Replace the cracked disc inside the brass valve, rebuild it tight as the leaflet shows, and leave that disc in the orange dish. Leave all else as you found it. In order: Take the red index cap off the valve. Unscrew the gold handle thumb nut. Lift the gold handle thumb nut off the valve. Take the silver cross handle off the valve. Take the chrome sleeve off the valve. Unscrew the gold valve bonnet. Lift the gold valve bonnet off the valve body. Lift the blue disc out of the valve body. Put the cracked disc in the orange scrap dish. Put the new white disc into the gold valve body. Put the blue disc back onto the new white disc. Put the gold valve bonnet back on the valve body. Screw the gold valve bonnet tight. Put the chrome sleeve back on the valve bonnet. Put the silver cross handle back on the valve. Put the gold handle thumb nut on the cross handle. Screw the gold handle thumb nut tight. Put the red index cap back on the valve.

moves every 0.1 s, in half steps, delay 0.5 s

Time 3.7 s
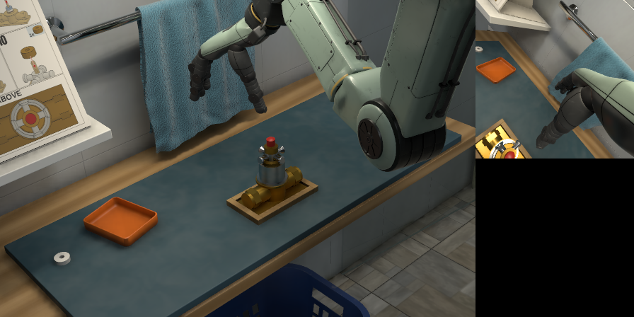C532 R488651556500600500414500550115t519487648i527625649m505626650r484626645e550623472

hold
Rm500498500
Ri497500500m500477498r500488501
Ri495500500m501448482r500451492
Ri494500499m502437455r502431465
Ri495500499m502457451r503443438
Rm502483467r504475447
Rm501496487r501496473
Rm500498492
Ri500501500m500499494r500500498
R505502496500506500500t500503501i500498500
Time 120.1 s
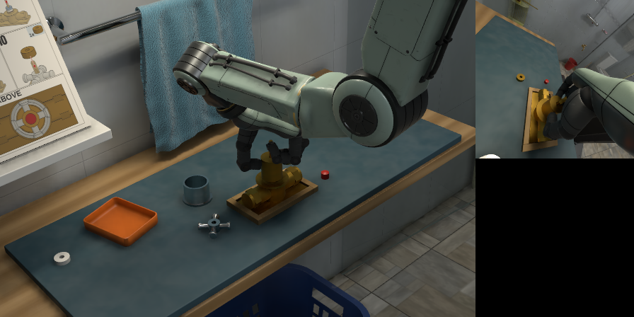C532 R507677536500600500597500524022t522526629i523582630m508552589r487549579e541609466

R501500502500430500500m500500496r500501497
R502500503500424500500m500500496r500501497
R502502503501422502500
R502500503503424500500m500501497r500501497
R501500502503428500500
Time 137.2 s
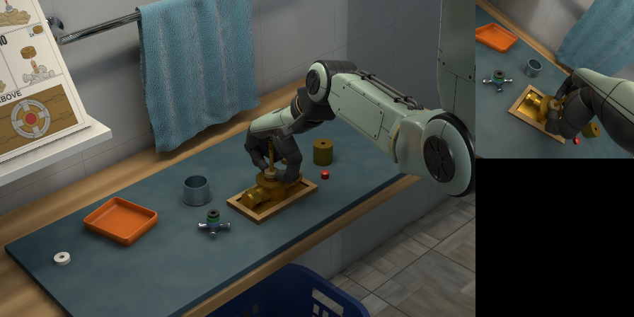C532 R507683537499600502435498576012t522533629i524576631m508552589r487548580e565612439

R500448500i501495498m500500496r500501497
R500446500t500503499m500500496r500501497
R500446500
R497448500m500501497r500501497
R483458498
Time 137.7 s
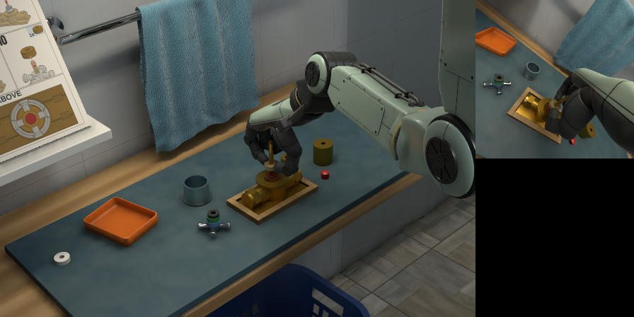C532 R507677537499600502435498576010t523535628i524575630m508553583r487549574e565612438

R462472494500496500500
R434490488498494501500m500501499r500502499
R412510483498492501500
R401524481500492500500
R398532481500492500500
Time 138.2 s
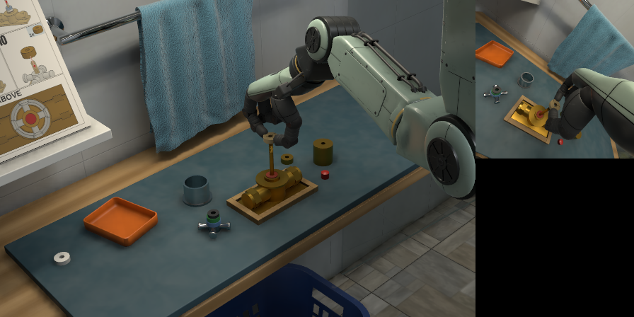C532 R507662537499600502435498576010t523535629i524575630m508553578r487550570e565612437

R398536481500490503500
R401540481500490503500
R403542480501492502500
R403544480501492502500
R404544482500492503500
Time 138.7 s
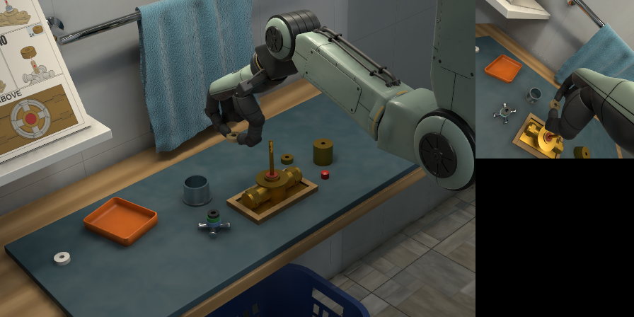C532 R488662534499600502431498573010t523535629i524575630m508554576r487552568e563612444

R407544482500492503500
R421538484500492503500
R440530489500494503500
R461518493
R478510497501498502500
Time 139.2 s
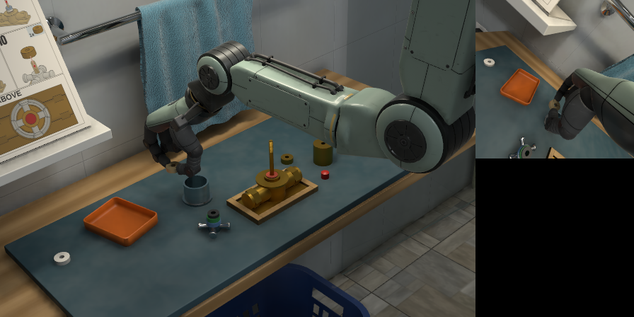C532 R463672529499600502426498567010t523535629i524575630m508554576r487552568e552611455

R490506497
hold
hold
R500500500
R493508488
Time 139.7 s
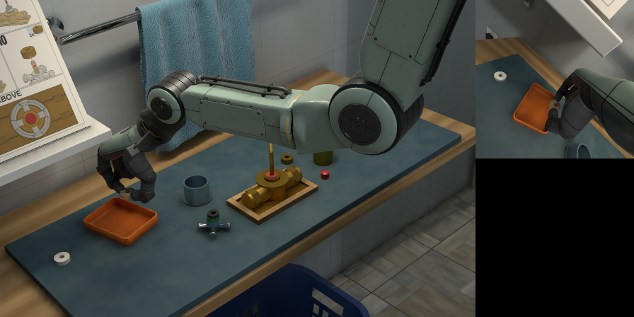C532 R442682525499600501422498562010t523535629i524575630m508554576r487552568e539609462

R484516477
R487524480
R493530488
R498524494
R499514498i501497499
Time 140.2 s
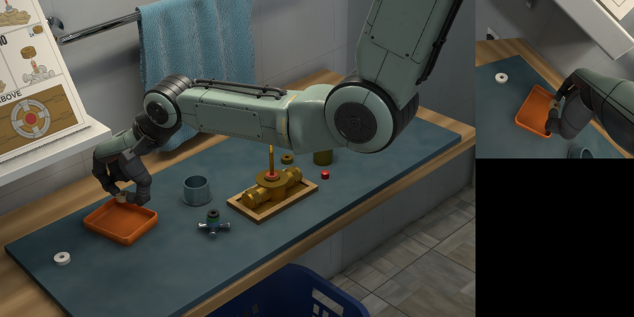C532 R439683524498600502421498562010t523535629i524575630m508554576r487552568e538608462

R500506500t500501500i500499500
R500502500t500499500i499500500
Ri500500499
Rt500499500i500501500
Rt500499500i500501500
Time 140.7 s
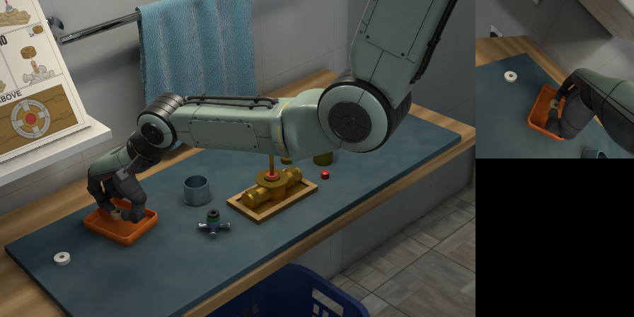C532 R437689520498600502421498562010t523535629i524575630m508554576r487552568e536608462

Rt500496500i500503500
Rt500493500i499508499m500499504r500498503
Rt500495500i499506500m500498508r500497507
Rt500499500m500498509r500497508
Rm500500507r500499507
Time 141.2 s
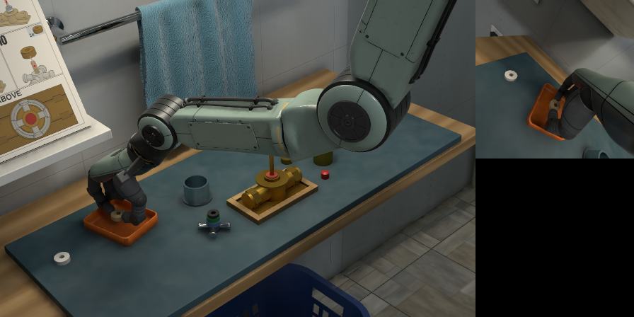C532 R437690520498600502421498562013t523534629i523577631m508554576r487552568e535608462

R503490498m500500505r500500505
R507482489r500500503
R514480469500502500500m500500502
R516484449500506500500
R492492442500510500500
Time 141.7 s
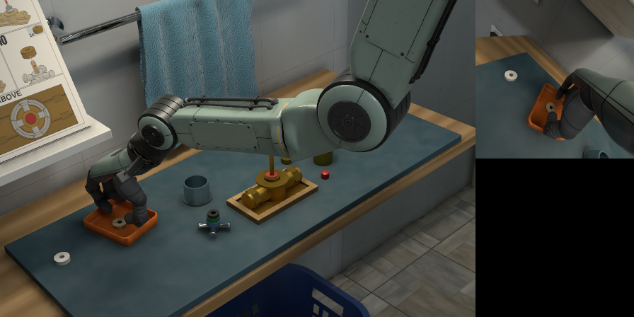C532 R437690520498600502421498562021t522528629i523584631m508552585r487549575e535608462

R462502446500514500500
R434516458499518498500
R418524471499518498500
R429520482500514500500
R454516490498510501500
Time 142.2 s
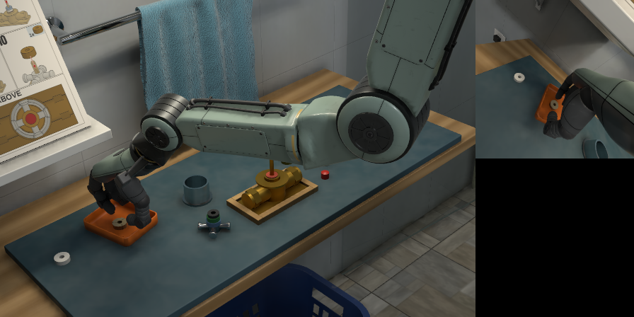C532 R439686512498600502423497564020t522529629i523584631m508552589r487549579e541610458

R476512496
R492508499501502502500
R497504500
hold
R500500500
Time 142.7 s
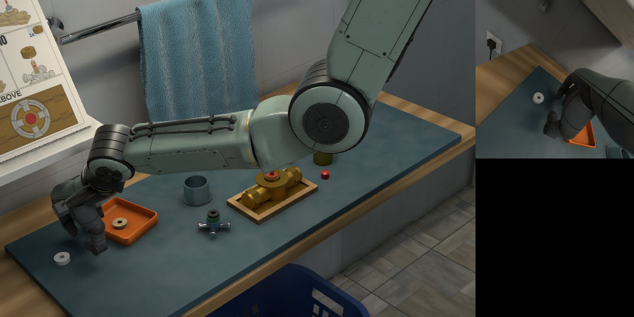C532 R422691503499600502434498575020t523529629i523584631m508552589r487549579e525605458

hold
hold
hold
R492502493
R483504485
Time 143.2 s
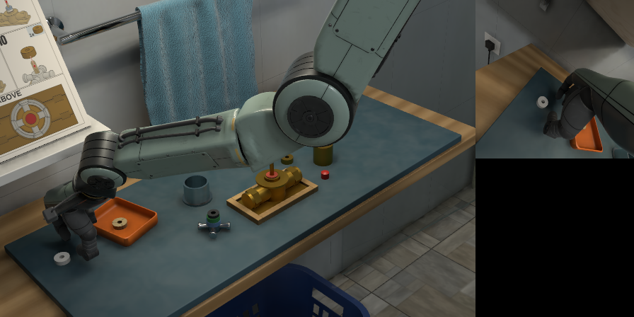C532 R420692503498600502435497576020t523529629i523584631m508552589r487549579e520603459

R477506480
R477510480
R484512487
R496514495t500502500i501498500
R500510500t500505500i501495500
R500506500i501495500
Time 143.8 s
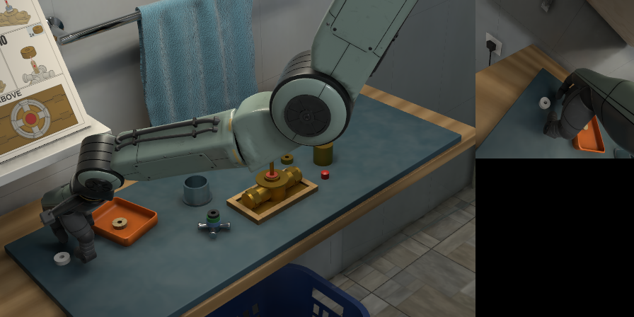C532 R419692502498600502435497576020t523529629i523584631m508552589r487549579e518602459

Ri500495500
Ri500495500
Rt500502500i500495500
Rt500503500i501495500
R501504502t500504500i500499500
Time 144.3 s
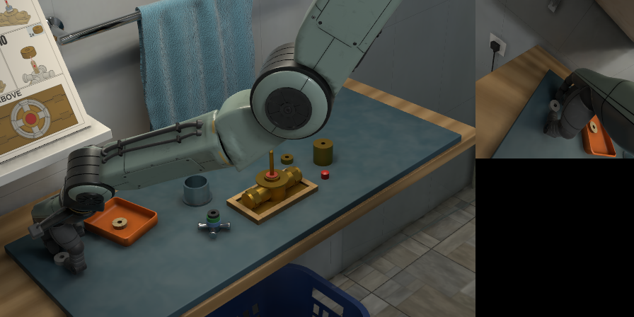C532 R415696498498600502435497576017t523531629i523581631m508552589r487549579e513599459

Rt500501499i500498499
Rt500503498i500496498m500500497r500500498
Rt500505497i501494497m500500496r500500496
Rm500500496
Rt500505499i501494498m500500496r500500497
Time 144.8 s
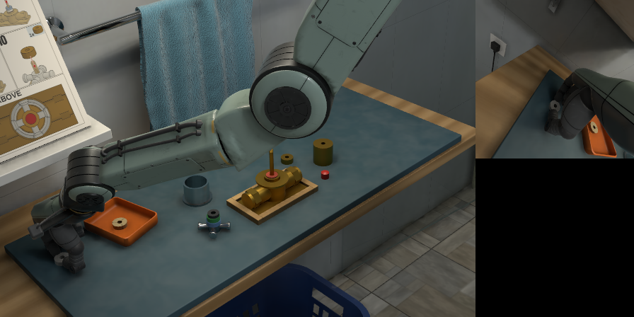C532 R415696498498600502435497576011t522533629i524575631m508552589r487549579e513599459

Rm500500496r500500497
Rm500500496r500500497
R503502500m500500496r500501497
Rm500500496r500501497
R503500500
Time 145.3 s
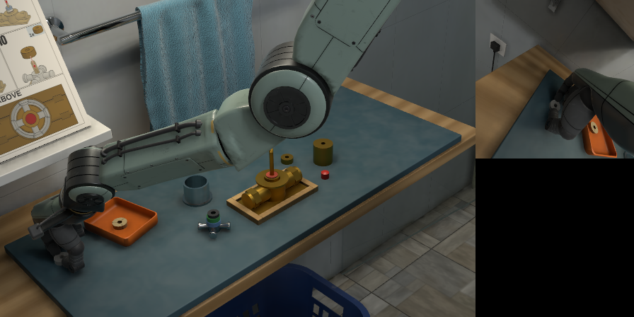C532 R415696498498600502435497576009t522535628i524574630m508553585r487549576e513599459

R502488499m500501497r500501497
R505478496
R520474489
R539476485r500501499
R555474492
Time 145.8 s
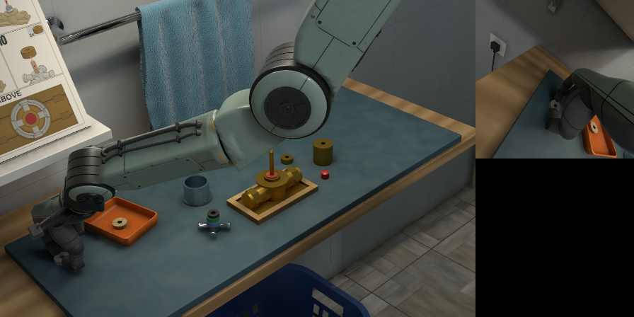C532 R415696498498600502435497576009t522535629i524574630m508553579r487550571e513599459

R565470502
R574466510
R583462521
R588460530499500498500
R591460535
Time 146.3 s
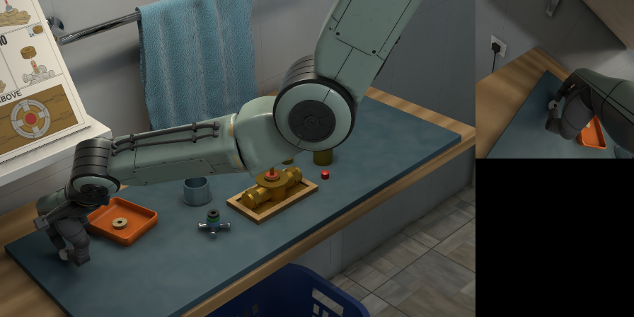C532 R419691496498600502435497576009t522535629i524574631m508554576r487551568e522604457

R589462539
R589462542
R589462544
R587464546
R587466548
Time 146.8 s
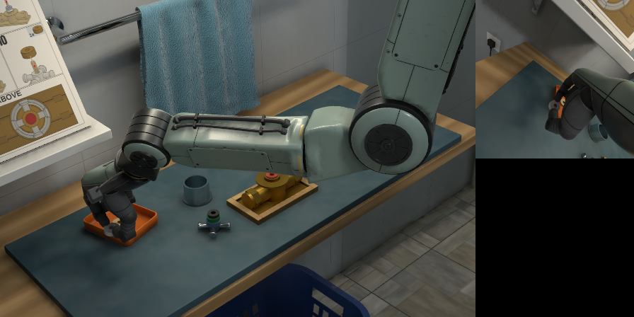C532 R438682499498600502435497576009t522535629i524574631m508554576r487551568e546611453

R585466550
R587468551
R587470551
R585472553
R586474554
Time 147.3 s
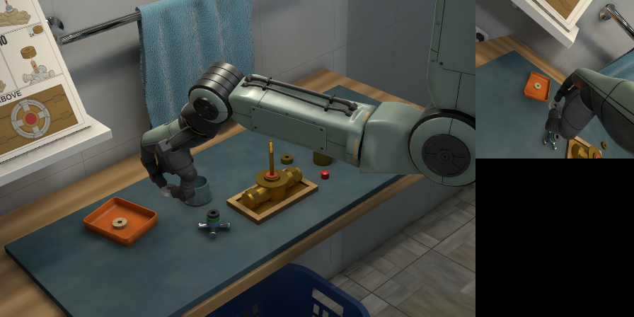C532 R465670511498600501435498576009t522535629i524574631m508554576r487551568e563612446

R583482554
R575490550
R559502540
R535516525
R516522513
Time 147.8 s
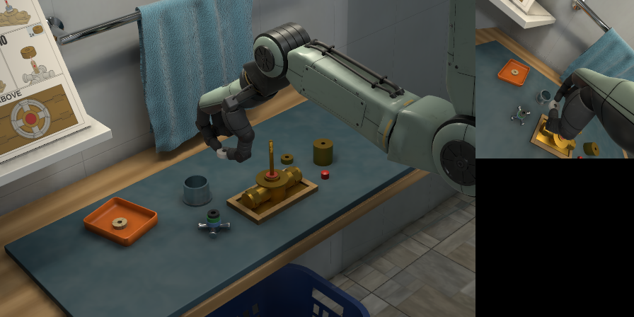C532 R489661525498600501435497576009t522535629i524574631m508554576r487551568e568611439

R504516505
R500510500
hold
hold
hold
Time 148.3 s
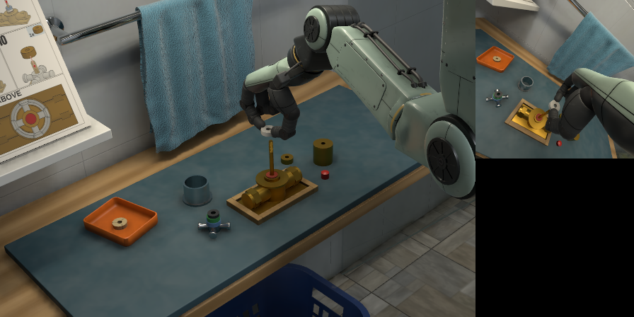C532 R506659536498600501435497576009t522535629i524574631m508554576r487551568e565612438

R500500500
R499502498
R499506498
R500508500
R498508501
R498508501
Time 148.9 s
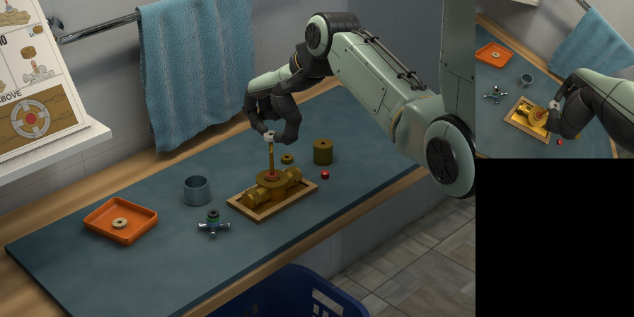C532 R507663537498600502435498576009t522535629i524574631m508554576r487551568e565612438

R500510500t501505498
R502508499
R500504500
hold
R500500500
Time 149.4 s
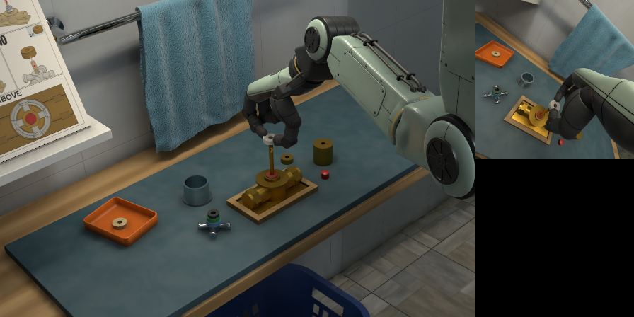C532 R507664537499600502435498576009t522535629i524574631m508554576r487551568e565612438

hold
R500502500
R500512500
R500524500
R500534500
R500536500
R500538500
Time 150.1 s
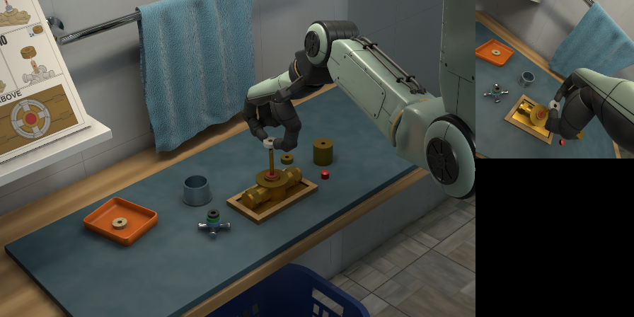C532 R507666537499600502435498576009t523535629i524574631m508554576r487551568e565612437

R500536500
R500532500
R502528499
R502520499
R500512500t501504498i501495498
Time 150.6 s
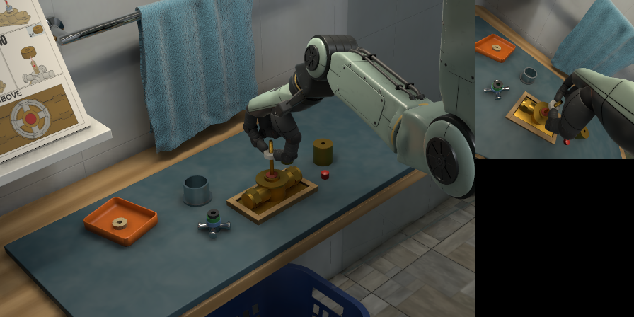C532 R507673537499600501435498576009t523535629i524574631m508554576r487551568e565612438

R500506500t500501499i500498499
Rt500499500i500501500
hold
Rt500499500i500501500
Rt500499500
